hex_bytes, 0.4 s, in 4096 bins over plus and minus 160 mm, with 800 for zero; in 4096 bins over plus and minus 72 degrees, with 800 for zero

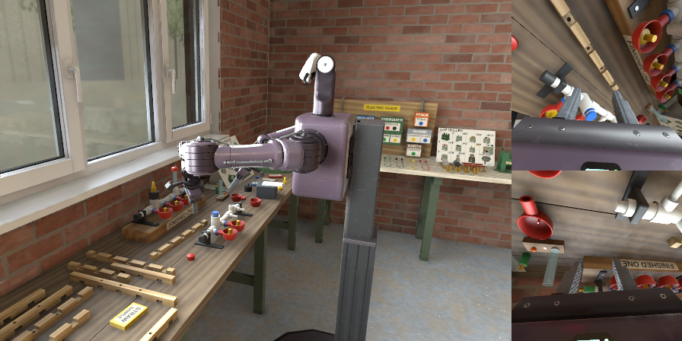R -109 567 1747, -57 82 3, -6 0 -100, 50. L -244 530 1356, -6 90 43, -41 -41 81, 50. Base. Camera 692, 1 27 96, 100 -2 0

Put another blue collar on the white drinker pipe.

8008008008008008008AD80981E7E98128097AB8B0800800800
